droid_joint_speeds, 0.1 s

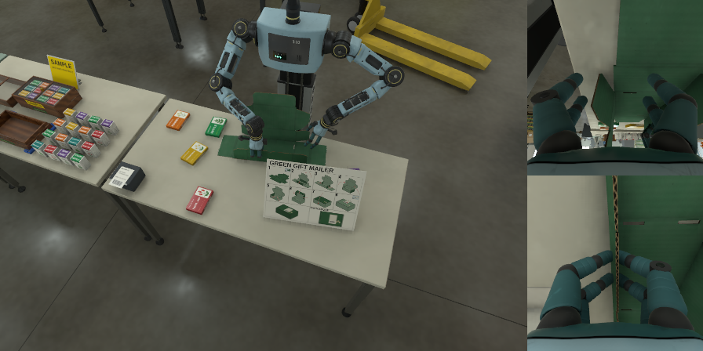R joints 46 21 -69 84 49 -87 -130, 456 -68 851, 1 0 -100, -99 -11 -1, 0, tips 19 -8 126, 19 5 126, -19 5 125, -19 -8 127. L joints 2 70 -50 126 61 -45 -128, 277 169 845, 5 -47 -88, 99 12 0, 85, tips 19 51 131, 19 -50 131, -19 -50 131, -19 50 131. Torso joints 794. Base. Camera 1423 316 2190, -52 -20 -83, -29 96 -4

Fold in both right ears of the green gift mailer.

[0.00, 0.00, 0.00, 0.00, 0.00, 0.00, 0.00, 1.00, 0.000, 0.000, 0.000, 0.000, 0.000, 0.000, 0.000, 0.000, 0.000, 0.000, 0.000, 0.000, 0.41, -0.38, 0.04, -0.43, 0.20, -0.38, -0.22, 0.24, 0.000, 0.000, 0.000, 0.000, 0.000, 0.000, 0.000, 0.000, 0.000, 0.000, 0.000, 0.000, 0.000, 0.000, 0.000, 0.00]
